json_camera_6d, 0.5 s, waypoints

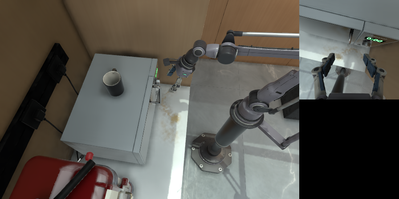R 101 -84 908, -37 46 81, -5 -88 48, 83. Camera 1025, -6 -48 -87
{"arm": {"position": [0.101, -0.084, 0.908], "rotation": [-0.929, -0.138, -0.343, -0.047, -0.876, 0.481], "gripper": 0.083}}

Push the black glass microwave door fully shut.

{"arm": {"position": [0.134, -0.104, 0.874], "rotation": [-0.929, -0.138, -0.342, -0.047, -0.875, 0.481], "gripper": 0.106}}
